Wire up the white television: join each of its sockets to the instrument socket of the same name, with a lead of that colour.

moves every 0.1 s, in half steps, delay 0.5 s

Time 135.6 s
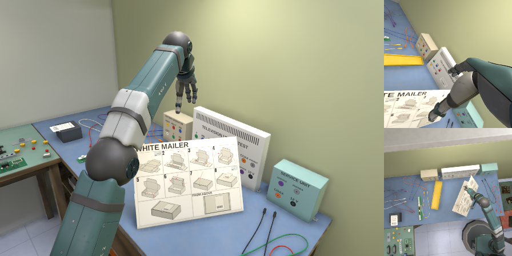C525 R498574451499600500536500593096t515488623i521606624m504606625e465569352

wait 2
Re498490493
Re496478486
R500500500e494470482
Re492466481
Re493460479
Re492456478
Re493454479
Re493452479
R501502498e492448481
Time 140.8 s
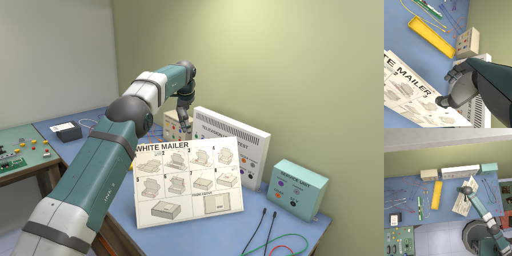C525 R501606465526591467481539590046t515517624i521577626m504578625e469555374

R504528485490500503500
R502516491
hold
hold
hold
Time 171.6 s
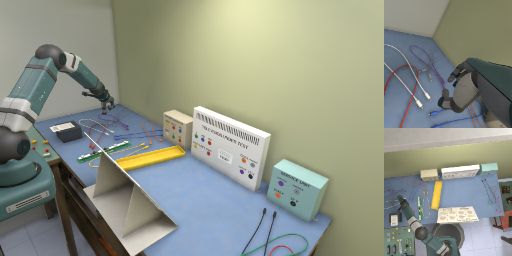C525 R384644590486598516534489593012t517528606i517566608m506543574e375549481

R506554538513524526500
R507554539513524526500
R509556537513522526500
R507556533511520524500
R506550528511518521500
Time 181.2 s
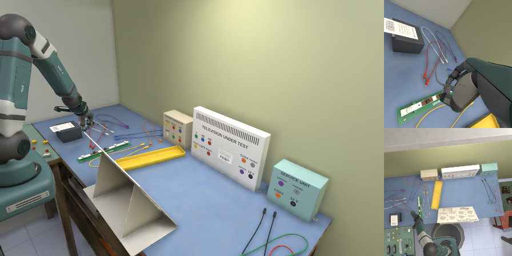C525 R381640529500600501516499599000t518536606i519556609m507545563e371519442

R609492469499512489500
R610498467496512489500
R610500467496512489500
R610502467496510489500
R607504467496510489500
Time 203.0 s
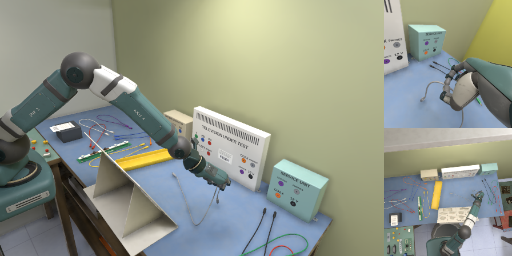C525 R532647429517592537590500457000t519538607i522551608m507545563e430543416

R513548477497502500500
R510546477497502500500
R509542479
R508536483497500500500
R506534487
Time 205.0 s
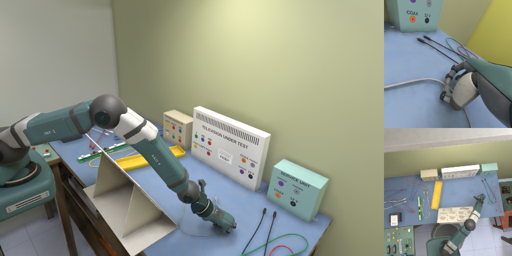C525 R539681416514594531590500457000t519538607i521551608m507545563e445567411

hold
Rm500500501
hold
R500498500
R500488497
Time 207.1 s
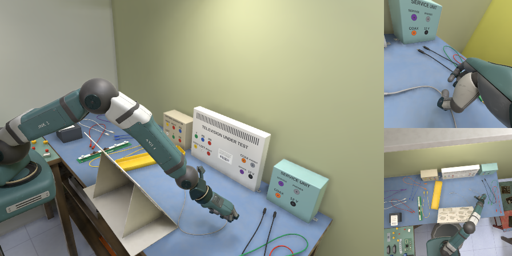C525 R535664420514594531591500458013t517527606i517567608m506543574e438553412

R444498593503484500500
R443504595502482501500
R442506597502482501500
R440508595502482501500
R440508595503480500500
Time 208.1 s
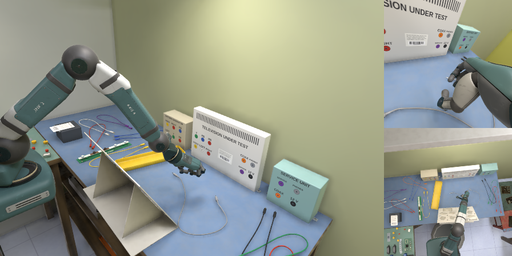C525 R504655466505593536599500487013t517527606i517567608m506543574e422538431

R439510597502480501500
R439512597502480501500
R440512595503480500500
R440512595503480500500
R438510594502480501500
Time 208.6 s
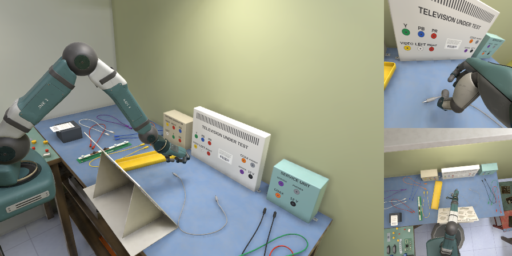C525 R488658491498593538600500505013t517527606i517567608m506543574e417538442

R438512594502480501500
R438512594502482501500
R438510594502482501500
R438510594503482500500
R438510594503482500500
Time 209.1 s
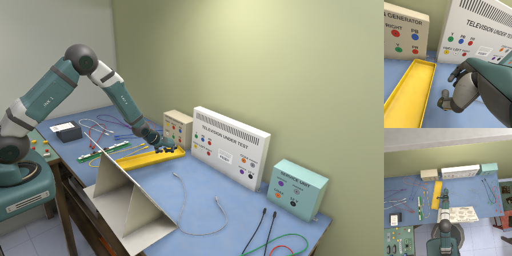C525 R472661517491592538597500524013t517527606i517567608m506543574e413541454

R440512593502484501500
R438512594502484501500
R438510594503484500500
R440510593503484500500
R440512593502486501500
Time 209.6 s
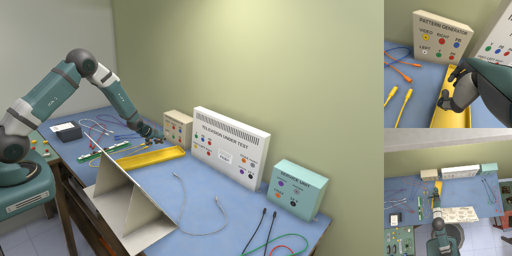C525 R456664542484592537591500541013t517527606i517567608m506543574e407547466

R440512593502486501500
R440512593503486500500
R438512591503486500500
R439514590502488501500
R442520589502490501500
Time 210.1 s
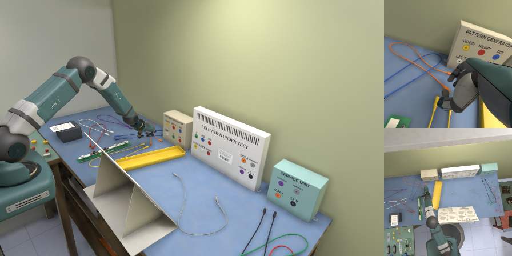C525 R439667567477591535584500554013t517527606i517567608m506543574e401556478

R443524588502490501500
R448522579503490500500
R456518565503492500500
R475510539
R493504512
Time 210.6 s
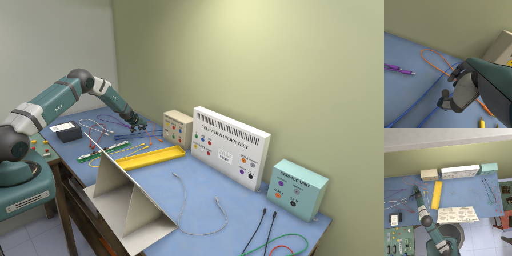C525 R423672592472590532576501565013t517527606i517567608m506543574e394572488

hold
hold
R489502514500498500500
R476506530500496500500
R473508537500496500500
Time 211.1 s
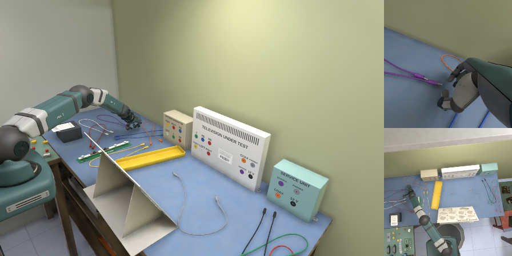C525 R414676606470590531572500569013t517527606i517567608m506543574e389587494

R476510534503496500500
R481514524503496500500
R486518514
R494518508
R499516502
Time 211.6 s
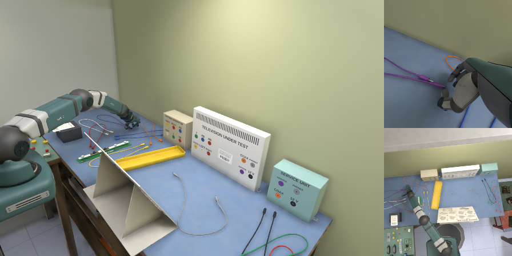C525 R410677611469590530571501571013t517527606i517567608m506543574e388594495

hold
R500502500
hold
R500502500m500501501
hold
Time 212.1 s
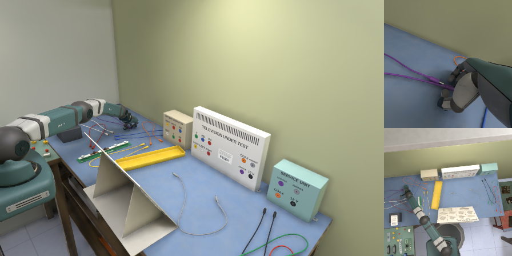C525 R407681615468590531569500572013t517527606i517567608m506543574e386605495

hold
hold
Rm500500502
hold
Rt501505500i501495500m500500501
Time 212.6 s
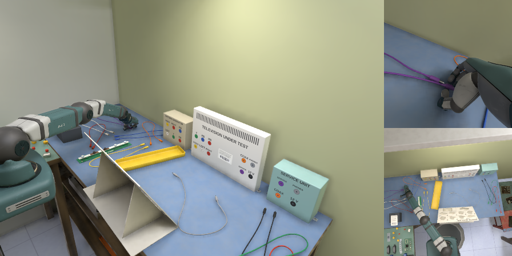C525 R407681615469590531569500572013t517527606i517567608m506544573e386606495

hold
Ri500495500
Rt500502500i500495500
Ri500495500
Rt500502500i501495500
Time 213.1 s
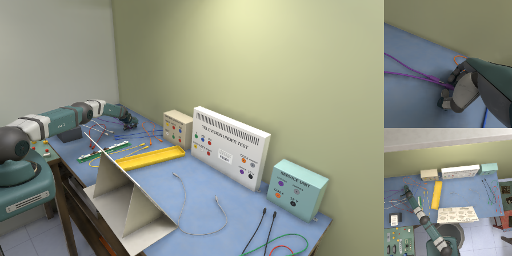C525 R407681615469590531569500572012t517528606i518566608m506543574e386606495

Rt500503500i501495500
Rt500503500i501495500
Rt500500499i500499500
Rt500501498i500497498m500500499
Rt501504497i501495496m500500497
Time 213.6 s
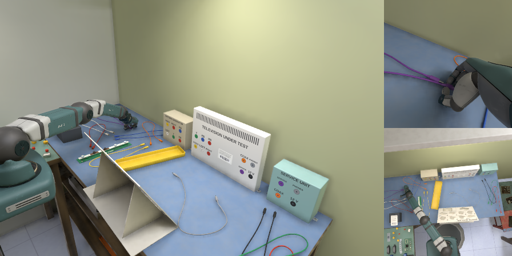C525 R407681615469590531569500572003t518533607i518558608m506543574e386606495

Rt501507497i501493496m500500497
Rm500500497
Rm500500497
Rt500503499i501497499m500500497
Rm500500497
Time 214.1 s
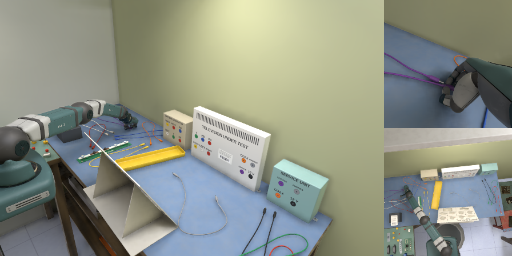C525 R407681615469590531569500572000t518534606i519555608m506544572e386606495

Rm500500497
hold
Rm500501498
R501500498
R504488495
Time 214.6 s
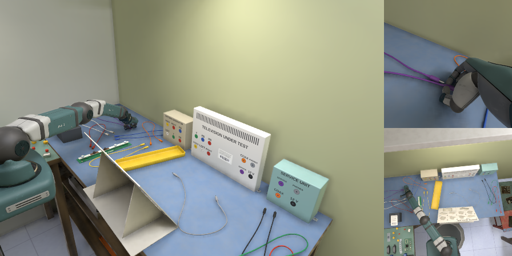C525 R407681615468590531569500572000t518535606i519555608m506544568e386606495

R510476485500502500500
R524466463500504500500
R539464441500508500500
R548464426500510500500
R554466418497510500500t500504498i500496498
R557470415497512500500t500505498i500495497m500500499
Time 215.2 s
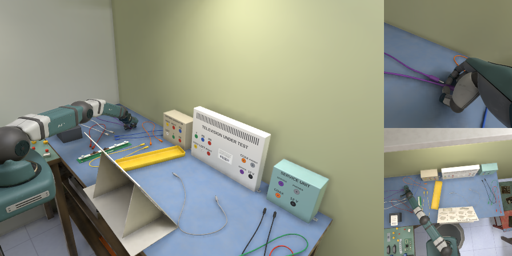C525 R407680614469590531570500572000t518535606i519555608m506545565e387599495

R558474413499512502500m500500498
R563478414497514500500t501506497i501494497
R566484417497514500500t501507497
R567490418500514500500
R567492418500516500500t500508496i501493496
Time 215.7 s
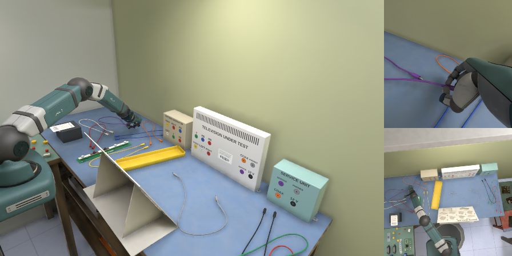C525 R419670597471590534575499566000t518535606i519555608m506545565e392571489

R569492416497516500500t500506497i501494497
R569492416497516500500t500507497i501493497
R570492418500516500500
R572494419500518500500t500506497i501494497
R573496420500518500500t501505497i501495497
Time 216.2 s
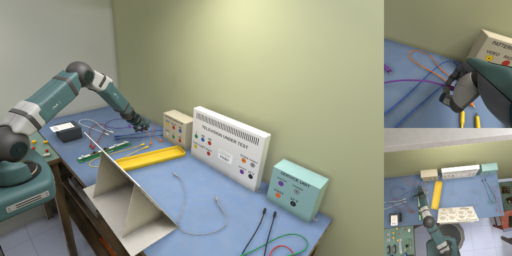C525 R436665574476590538584499555000t518535606i519555608m506545563e400557478

R576500420498518499500t501504498i501496498
R575500421498518499500m500500501
R576500423500518500500t500504498
R576502423500520500500m500500502
R575504421500520500500
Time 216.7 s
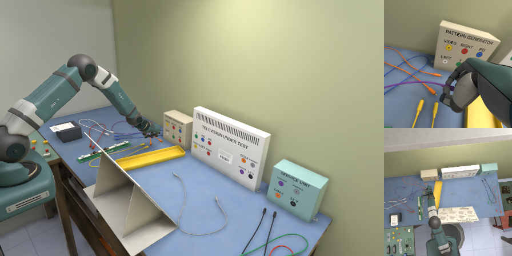C525 R455663552482590541591500540000t518535606i519555608m506545563e407550468

R574508419499518502500
R572514419497518500500
R570520418500518500500
R569522416500518500500
R567522418500518500500
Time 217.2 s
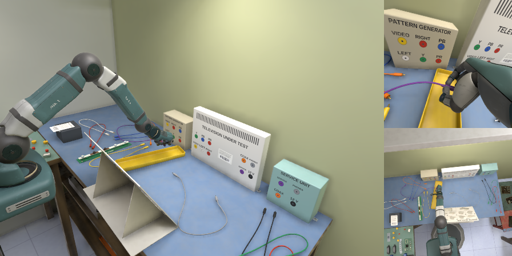C525 R476663531490590543597500524000t518535606i519555608m506545564e416548460

R566522422500518500500
R560524430500516500500
R553524440500514497500
R549524447500512497500
R543526452500510500500
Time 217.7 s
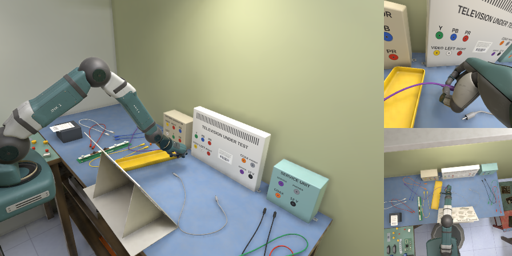C525 R494668509497590544600500506000t518535606i519555608m506545565e425552451

R538526459500508500500
R533526465500508500500
R521524476
R510522487
R504512495
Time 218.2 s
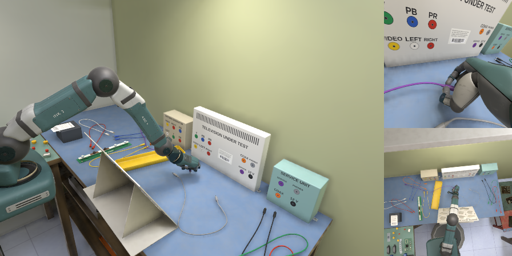C525 R509675493503590544600500493000t518535606i519555608m506545565e433558445

R501504498500500500500
hold
hold
Rt500505498m500500499
Ri501495497
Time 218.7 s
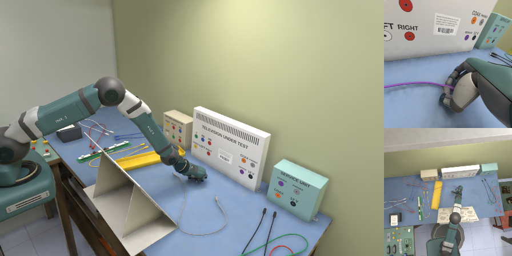C525 R515681487505590544599500488000t518535606i519555608m506545565e437564444

Rt501507497i501494496m500500498
hold
R500500500t501508496i501493496
hold
Rt500505498i501496498
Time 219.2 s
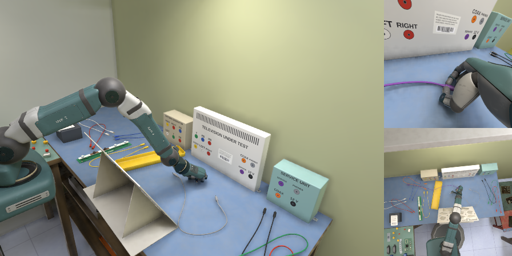C525 R515681487505590544599500488000t518534606i519554608m506545564e437564444

R497498500t500502499i500498499m500500501
R496498499m500500502
R496500499m500500503
R496500502m500500503
R496500502m500499503
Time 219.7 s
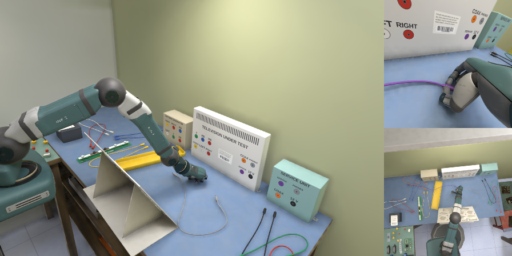C525 R515681487505590544599500488000t518535606i519554608m506545563e437564444

R497500500t500501500m500499503
Rm500500503
R500500500496496499500m500500503
R503500500487488500500i500498499
R504498501480480500500m500500502
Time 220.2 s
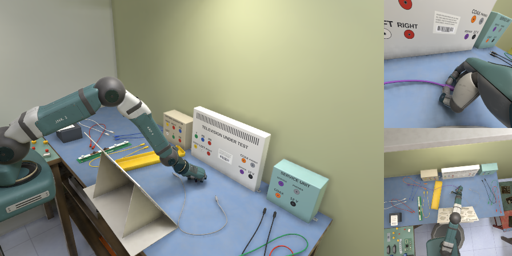C525 R514681487505590544599500488000t518534606i519555608m506544566e437563444

R507498501477476500500
R507498501474474500500
R506500502476472499500m500500501
R506500502477472497500
R506500502478472495500
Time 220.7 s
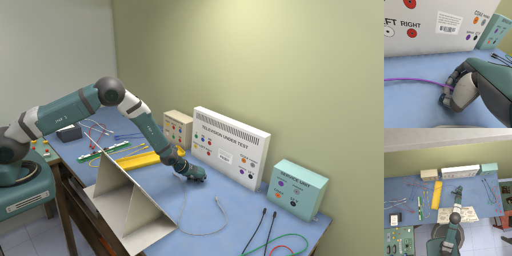C525 R514681487503592538600499495000t518534607i519555608m506543570e436563444

R506500502479472494500
R506500502479472494500
R505500504479472494500
R505500504481470492500
R505500504480470490500
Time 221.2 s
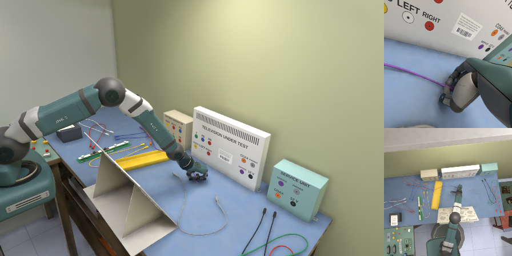C525 R516681486497599516598499520000t518534607i519555608m507543571e437564444

R505500504481470488500
R505500504483472489500
R503500505484472488500
R503500505483472486500
R503500505484472485500
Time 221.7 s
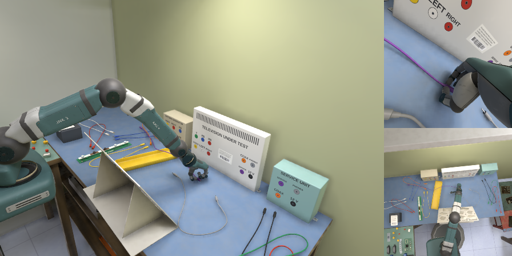C525 R518681486502600496588500547000t518534607i519555608m507543571e437565445

R503500505484472482500
R503502505484472482500
R503500505485474480500
R503500505486474479500
R502500507486476479500
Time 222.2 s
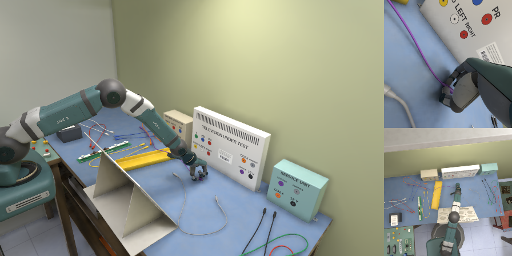C525 R519680487517597483572500569000t518534607i519555608m507543571e436566447

R501502506486476476500
R501502506487478474500
R502500507488478473500
R502500507488480473500
R502502507490482471500
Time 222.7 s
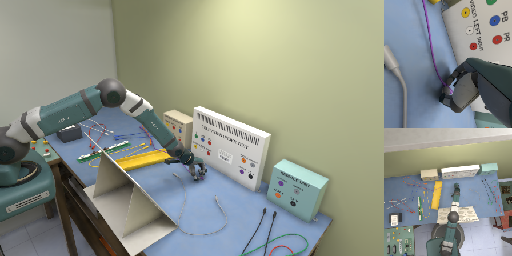C525 R521680488540588476552499585000t518534607i519555608m507543571e436566448

R502502507491484470500
R501502506491486473500
R499502504494490482500
R500506503497496490500
hold
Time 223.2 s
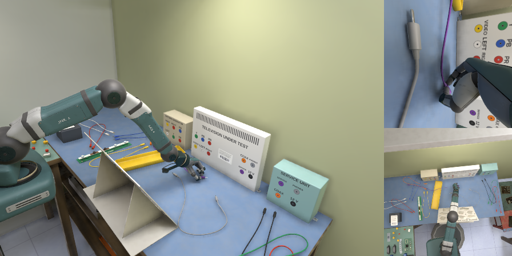C525 R522679490565572477534500594001t518534607i519555608m507543571e436568450

hold
hold
Rt501504498i501497498
Rt501508496i501493496m500500499
Rt502512494i502490494m500500497
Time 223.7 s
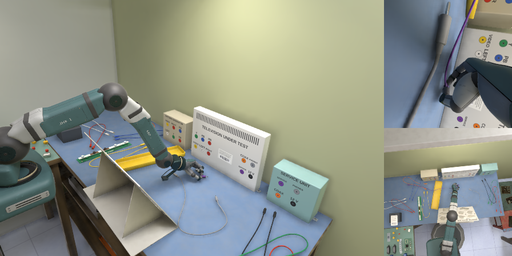C525 R523679491579558480525500597000t517534607i519555608m507543571e436571451

R501502498t502513493i502488493
R505492494m500500497
R514482486500504503500i502488493m500500497
R532472466502508501500t502510495i499490494m500500497
R551464448500512500500t502507497i499493496m500500497
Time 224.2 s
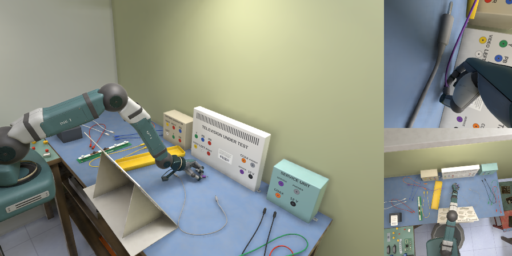C525 R523679491579558480525500597000t517534607i519555608m507543571e436571451

R564464436500514500500t502506497i502494496m500500497
R570466428500516500500m500501498
R572468425500516500500i501494496
R574470423498514499500m500501499
R568476426497512500500
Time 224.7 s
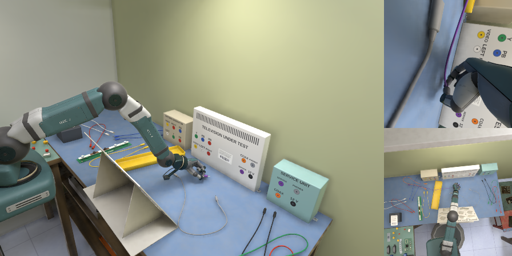C525 R528675486578559477529499596000t517535606i519555609m507543566e437568447

R561480436494510501500t500505498i501494497
R539484460487500500500t500505498i501496498
R519488482477490500500t500506498i501495498
R505492497472484500500t500507497i501493497
R500494503470482502500t500509496i501492496
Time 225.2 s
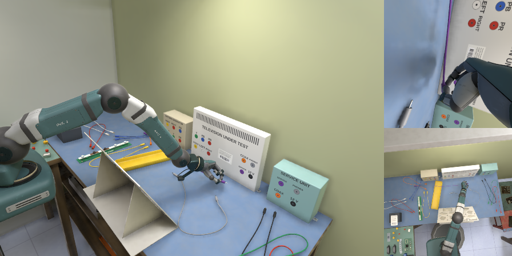C525 R547666466574559466541500591000t519538605i519551606m507545563e442568437

R497496508469480504500t501511495i502491495
R498496506478486503500t501510495i501493495m500501499
Rt500505498i500497498m500501497
Rt500501499i500501500m500501498
Rt500500499m500499502
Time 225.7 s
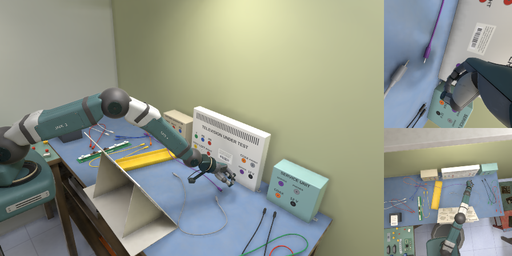C525 R554663459576552460536517592000t518539605i520549607m507545563e442569435

R487500513505502504500i500501500m500500503
R467500538514504508500t500497500i500504500m500499503
R449498559521508512500t500494501i499508501m500497507
R437498570526510515500t500494501i499509501m500498510
R432498579528510517500m499500509
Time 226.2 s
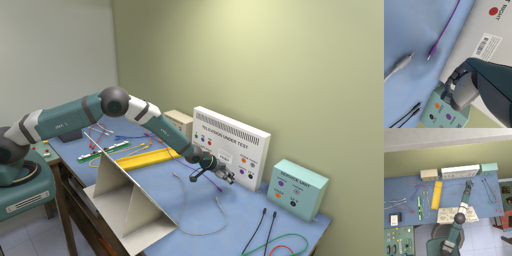C525 R554662460578549460528529591000t518539606i519551607m507545561e442569435

R431500581528510517500
R431500581528510520500
R431500581527510521500m500500501
R431500581525510520500t500501500i500499499
R430500579525510520500
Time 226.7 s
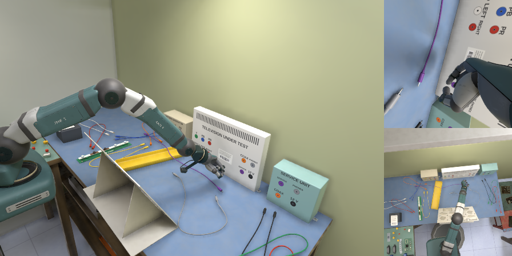C525 R540662476569564467532514594004t518533606i518561608m506543572e437562441

R431500581524510521500
R432500579523510523500
R431500581523512523500
R430500579521512522500
R430498582520510523500
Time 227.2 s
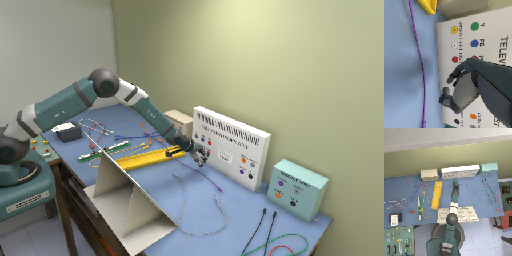C525 R521663498553582479540497591004t518533606i518561608m506543574e430556449

R431498581518512522500
R431500581517512524500
R430500579517512524500
R430502579517512524500
R430504579514514524500
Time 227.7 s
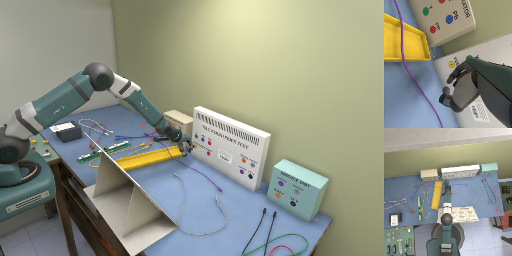C525 R501663519532594492552489585004t518534606i518561608m506543574e423554458

R432510579514514524500
R432520576513514523500
R432528576513514523500
R432534576513514523500
R437534570509512520500
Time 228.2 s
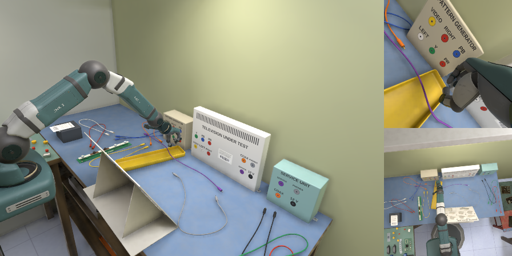C525 R482664541510599505564490576004t518534606i518561608m506543574e416556466

R445530563508512519500
R460520545506510515500
R481510521
hold
hold
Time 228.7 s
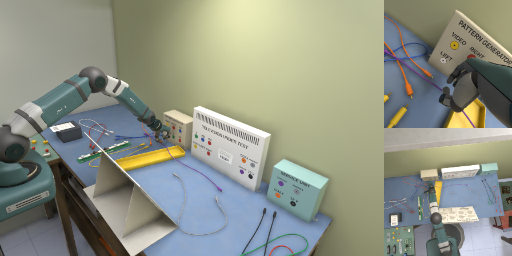C525 R463672562490598515575497567004t518534606i518561608m506543574e411565476

R490504513501498498500
R482510526501494498500
R480514532500494500500
R481516531500496500500
R487516523500496500500
